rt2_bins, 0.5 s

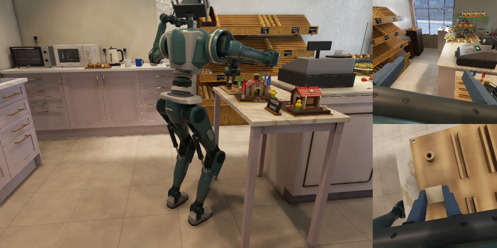R 434 -1 925, 29 39 -87, 81 -59 0, 29. L 363 352 1353, 91 -39 -12, -41 -88 -24, 110. Base. Camera -1009 -1085 1226, 64 69 -34, 73 -68 -1

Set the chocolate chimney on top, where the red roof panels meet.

0 124 107 158 128 128 128 191 128 128 128 128 128 128 0 128 128 128
